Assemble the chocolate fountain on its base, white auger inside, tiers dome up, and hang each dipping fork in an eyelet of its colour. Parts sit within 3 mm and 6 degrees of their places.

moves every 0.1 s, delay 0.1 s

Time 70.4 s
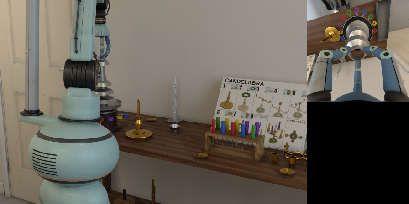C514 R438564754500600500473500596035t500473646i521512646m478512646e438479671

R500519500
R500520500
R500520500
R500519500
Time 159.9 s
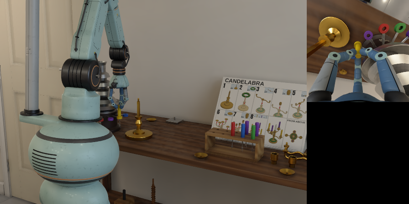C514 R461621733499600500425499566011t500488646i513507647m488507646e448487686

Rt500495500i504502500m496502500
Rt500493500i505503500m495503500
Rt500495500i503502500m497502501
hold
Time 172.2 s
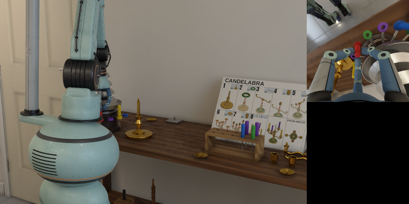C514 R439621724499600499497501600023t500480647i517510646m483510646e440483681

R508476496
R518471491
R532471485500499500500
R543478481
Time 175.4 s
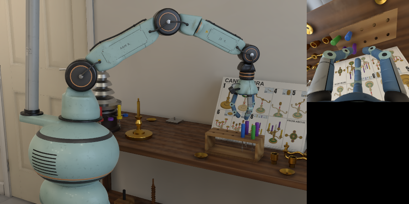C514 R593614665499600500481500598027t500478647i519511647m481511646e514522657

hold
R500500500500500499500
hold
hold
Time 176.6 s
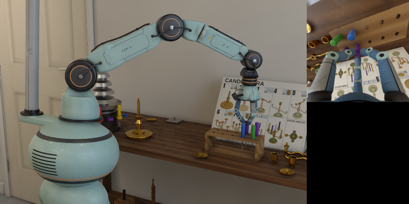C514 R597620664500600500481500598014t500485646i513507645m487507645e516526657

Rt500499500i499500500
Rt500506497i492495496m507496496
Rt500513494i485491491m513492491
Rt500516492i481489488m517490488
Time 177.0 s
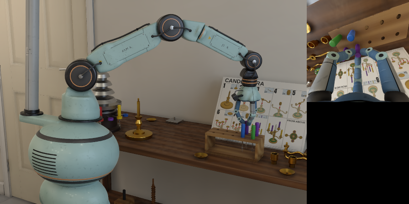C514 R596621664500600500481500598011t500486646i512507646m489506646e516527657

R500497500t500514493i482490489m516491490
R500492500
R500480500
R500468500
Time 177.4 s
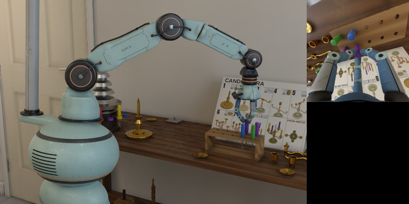C514 R596619664500600500481500598009t500487646i512507646m490506645e515526657

R495458502500499500500
R488453504500498500500
R476456508500496500500
R465463511500495501500
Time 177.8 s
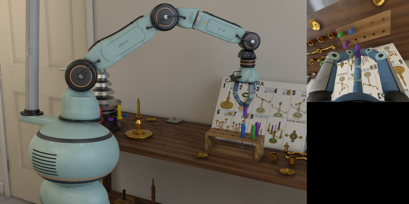C514 R594602665501600500479500598009t500487646i512507646m490506645e510517657

R458470514500494501500
R454475515500494501500
R452479516500493501500
R450481517500493501500
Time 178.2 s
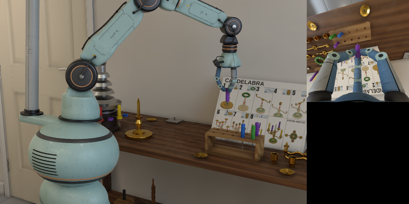C514 R574586671500600500470500595009t500487646i512507646m490506645e494499659

R450484518500493501500
R451486517500493501500
R451488517500492501500
R449490518500492501500m516492490
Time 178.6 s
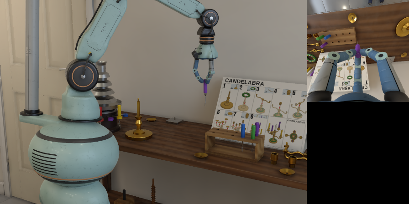C514 R552580679501600500459500591009t500487646i512507646m490506645e475487660

R449491519500492501500
R450492519500492501500
R449494519500492501500
R449495519500492501500
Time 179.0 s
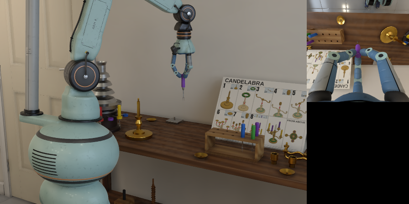C514 R530576687501600500449500586009t500487646i512507646m490506645e457479659

R449496519500491501500
R449497520501491501500
R449499520501492501500
R449500520500491501500
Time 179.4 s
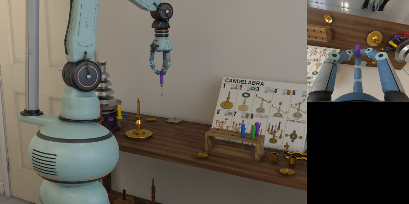C514 R507574696501600500438500578009t500487646i512507646m490506645e442476653

R450501520500491501500
R449502520500492501500
R450503520500492501500m516493491
R449504521500491501500
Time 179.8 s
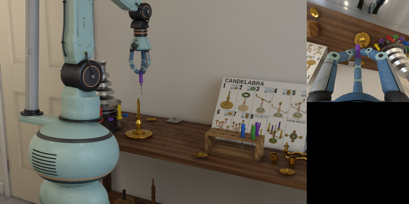C514 R484575704501600500428501570009t500487646i512507646m490506645e433475646

R450506521501492501500
R450508521501492501500
R450509521500492501500
R450510521500492501500
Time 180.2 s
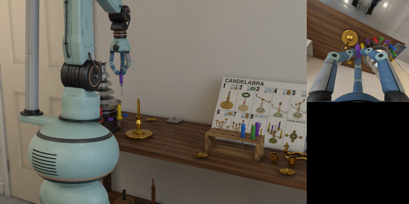C514 R463578713501600500420501560009t500488646i512507646m490507645e433475641

R449513522501493501500
R450515522501493501500
R452517521500493502500
R452520521500493502500
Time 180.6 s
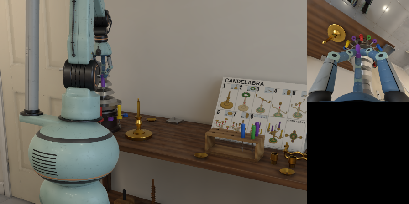C514 R441583722501600500414501551009t500488646i512507646m490507645e438475646

R455525521500494501500
R459529519501494501500
R468531514501495501500
R478530510500496501500
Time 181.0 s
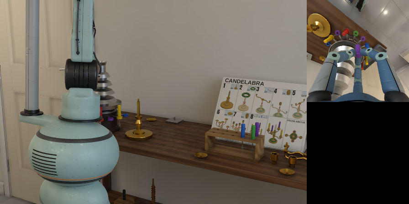C514 R424593729501600500410501543009t500488646i512507646m490507645e436477662

R487521506
R494511503501499501500
hold
hold
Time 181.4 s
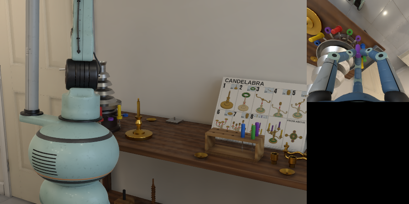C514 R417602732500600500408500540009t500488646i512507646m490507645e434479671

hold
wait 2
R499503500
R499506499
R499509498
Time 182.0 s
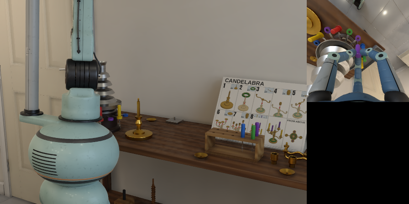C514 R417603732500600500408500540009t500488646i512507646m490507645e434479672

R499514498i482489488m516493491
R500522500499500500500
R501528502498500501500
R501528502
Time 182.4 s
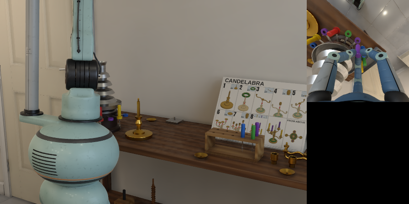C514 R417609731500600500408500540009t500488646i512507646m490507645e432481677

R501524502499500501500
R500517500
R500510500
R500504500
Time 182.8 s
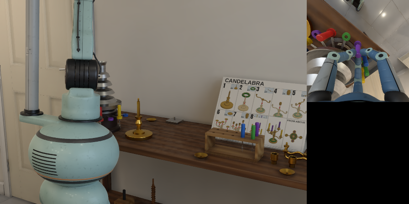C514 R417620732498600497408500539009t500488646i512507646m490507645e431486686

hold
R500500500
hold
Rt500510495i486492492m512495494
Rt500503498i495497497m504498498
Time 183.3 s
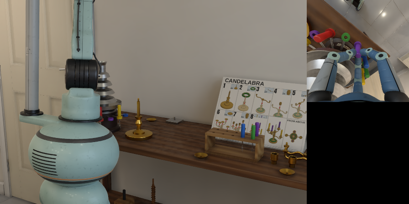C514 R417621732498600498408499539009t500488646i512507646m490507645e431486687

Rt500499500i501500500m499500500
Rt500497500i503501500m497502500
Rt500496500i503502500m496502500
Rm497502500
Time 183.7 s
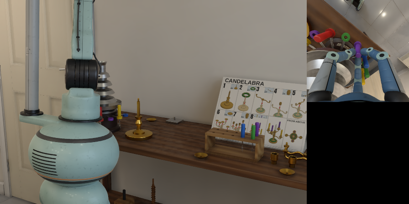C514 R417621732498600498408499539014t500485646i514508646m488507646e431486687

Rt500497500
Rt500498500i502501500m498501500
Rt500498501m498501501
R500499500t500498501m498501501
Ri501500501
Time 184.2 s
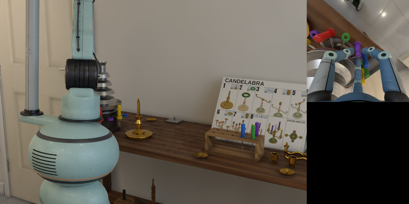C514 R417621732498600498408499539022t500481646i517510646m484510646e431486687

R500497500m499500500
R502493499t500498500i502501500m498501500
R509485495500502500500m498501500
R519479489500503500500
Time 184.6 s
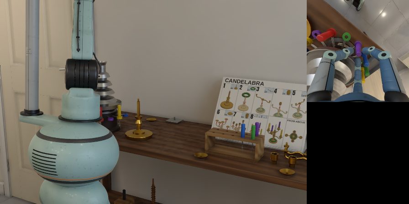C514 R418619732498600498408499539025t500479647i518511647m483510646e431485686

R531479483500504499500
R540482479500505499500
R544487477499506500500
R547490476499507500500
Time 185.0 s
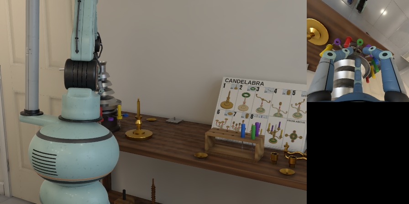C514 R433610724498600498411499546028t500478647i519511646m481511646e437480673

R547493476500507499500
R547494476500507499500
R547496476499508499500
R548497477499508498500
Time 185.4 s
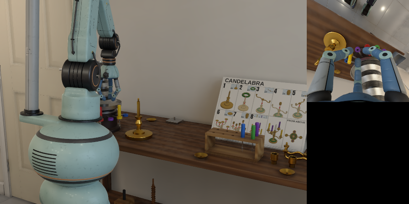C514 R453607713498600499417499556028t500478647i519511646m481511646e441477662

R549497478500508498500
R549497477500508499500
R549499477500508499500
R550500477499509499500
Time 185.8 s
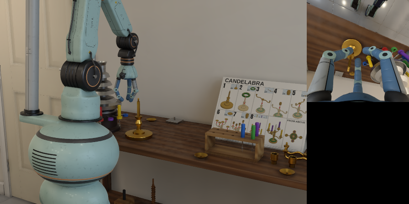C514 R474605703498600499424499565028t500478647i519511646m481511646e442477658

R550500478499509498500
R549500478499509498500
R549501478499509499500
R550502478500508499500
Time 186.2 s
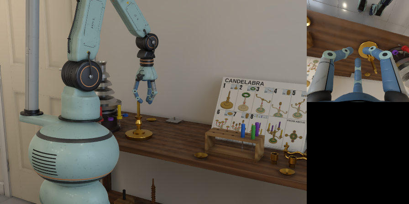C514 R496605693498600499434500575028t500478647i519511646m481511646e448478660

R550503478500509499500
R549503478499509499500
R550503479499508499500
R551503479500509498500
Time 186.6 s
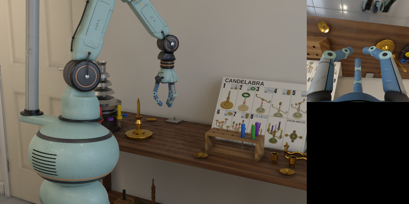C514 R517606683498600499444500583028t500478647i519511646m481511646e460481662

R550504479500509499500
R550505479500508499500
R550506480500508499500
R550505480500508499500
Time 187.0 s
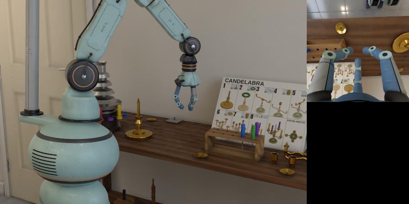C514 R536607675499600500454499589028t500478647i519511646m481511646e474487661

R550505480499508499500
R549506480499507499500
R549507480500507499500
R550507480500507499500
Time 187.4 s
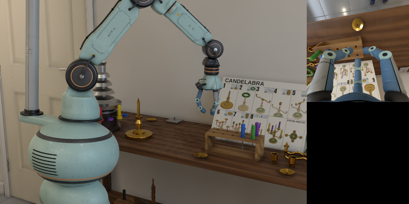C514 R561610665499600500466500594028t500478647i519511646m481511646e490495659

R549507481500506499500
R548508482500506499500
R541507485500505499500
R533506488500504499500
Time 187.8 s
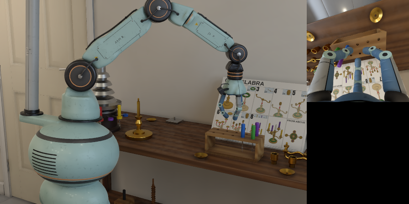C514 R582613657499600500475500597028t500478647i519511646m481511646e504509654

R521504493
R511502496500501499500
hold
hold
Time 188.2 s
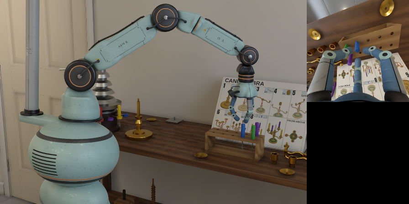C514 R591614654500600500478500598028t500478647i519511646m481511646e511517652

R500500500
hold
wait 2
R500502500
R500506500t500506500i496497500m505497500
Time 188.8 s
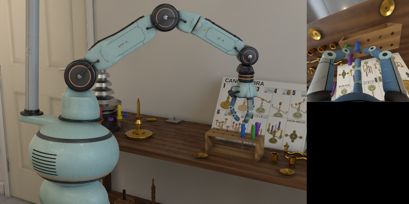C514 R591614654500600500478500598028t500478647i519511646m481511646e511517652

R500511500t500503500i498499500m501499500
R500514500t500506498i493496497m508495497
R500512500t500505500i496498500m504497500
R500507500
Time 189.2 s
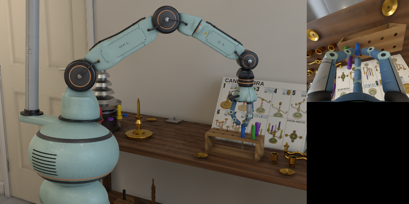C514 R591619654500600500478500598017t500484646i515509645m486508645e512519652

R500503500t500503501i499499502m502499502
Rt500499500i497498500m503498500
Rt500504498i495497497m506497497
Rt500510495i488493493m512493492
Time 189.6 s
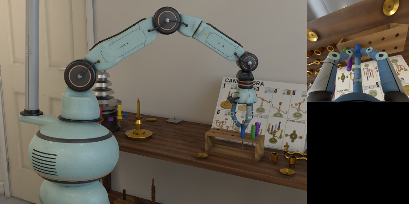C514 R591620654500600500478500598013t500485647i513508647m488506647e513520652

Rt500516492i483490489m518491488
R500497500m517491489
R500492500i483490489
R500480500t500513493
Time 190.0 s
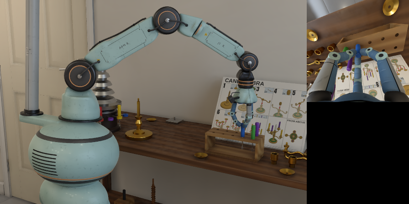C514 R591620654500600500478500598009t500488646i513507646m490506646e513520652

R500467501
R496457504500499500500
R492454510500498500500
R482461522500496500500
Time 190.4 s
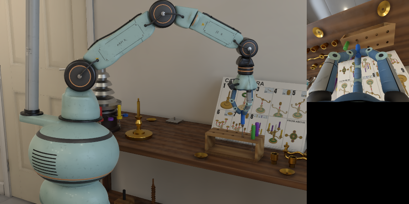C514 R589604655500600500477500597009t500488646i512507646m490506646e509514652

R473473533500494501500
R466482539500493501500
R464489539500493500500
R463493538500493500500
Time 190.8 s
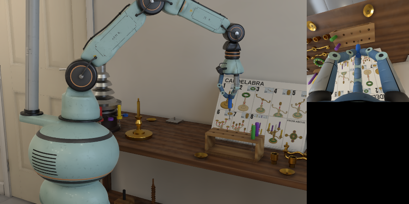C514 R577593670500600500468500595009t500488646i512507646m490506646e498502658

R462496538500493501500
R461498538500492501500
R460499537501492501500
R459500536501492501500
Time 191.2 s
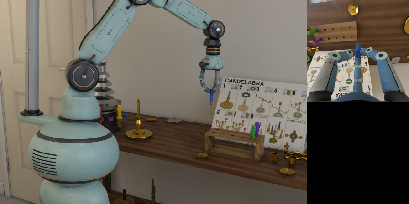C514 R560592686501600500458501591009t500488646i512507646m490506646e485494664

R459501535500491500500
R458502535500491500500
R458502533500492501500
R457503532500491501500
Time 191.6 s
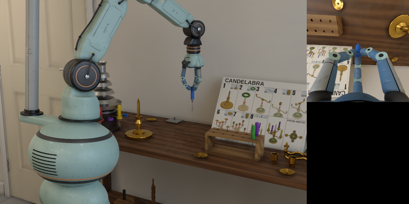C514 R541592702501600500446501584009t500488646i512507646m490506646e474488668

R456504532501491501500
R456504531501491501500
R455505530500491500500
R455505529500492500500
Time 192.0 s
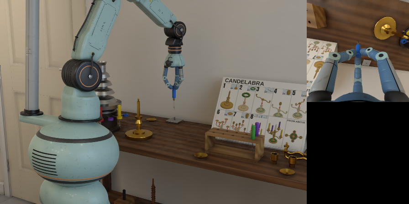C514 R522594716500600500435500576009t500488646i512507646m490506646e465485671

R454506529501492501500
R454506527501492501500
R453506526500492501500
R452506525500492501500
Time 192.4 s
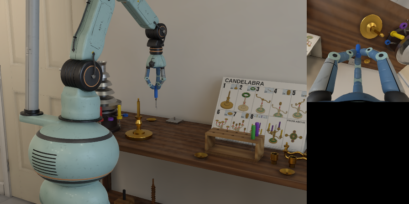C514 R501597729501600500426500567009t500488646i512507646m490506646e457483674

R453507523501493501500
R451507522501493501500
R452507520500494500500
R457507517500495500500
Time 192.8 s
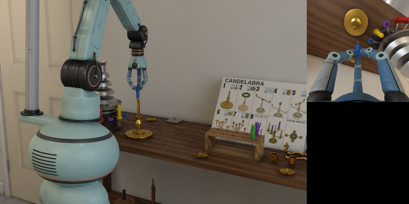C514 R480600739500600500419500559009t500488646i512507646m490506646e451483677

R465506512500496501500
R477504507
R490502503501499501500
R497501501
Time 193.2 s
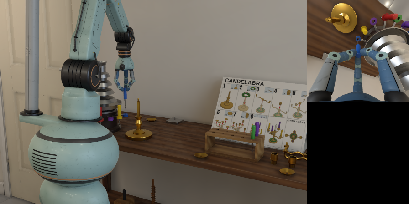C514 R467602743501600500416501555009t500488646i512507646m490506646e447484680

hold
hold
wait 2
R501502499
R501505499
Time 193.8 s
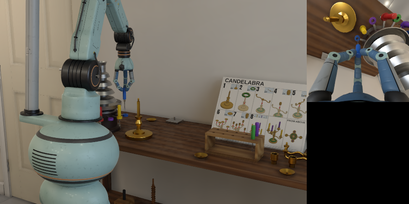C514 R466602743500600501416500554009t500488646i512507646m490506646e447484680

R501509499
R501514499
R501523500499500500500t501513493i482490489m516491490
R501529500
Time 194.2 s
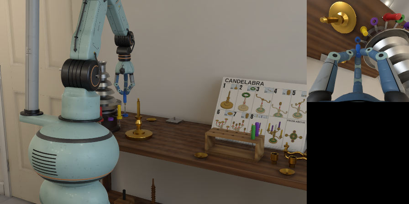C514 R467608743500600500416500555009t500488646i512507646m490506646e448485682

R500528501499500500500
R500523501
R500516500
R500510499
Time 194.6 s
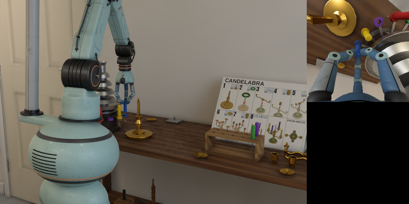C514 R467618743500600499416500555009t500488646i512507646m490506646e451490690

R500504500
hold
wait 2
Rt500507497i491495495m508495495
Rt500499500i499500500m501500500
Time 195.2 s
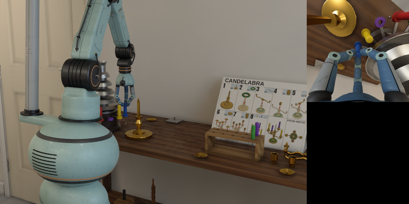C514 R467621743500600499416500555009t500488646i512507646m490506646e451491692

Rt500498500i502501500m498501500
Rt500496500i503502500m497502500
Rt500494500i505503500m495503500
Rm495503500
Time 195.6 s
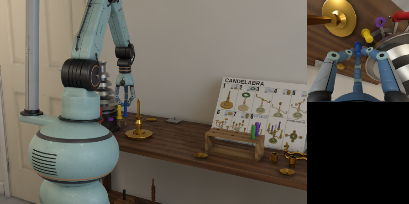C514 R467621743500600499416500555015t500485646i514509646m487507646e451491692

Ri502501500
hold
Rt500499500
R500499500
R500498500
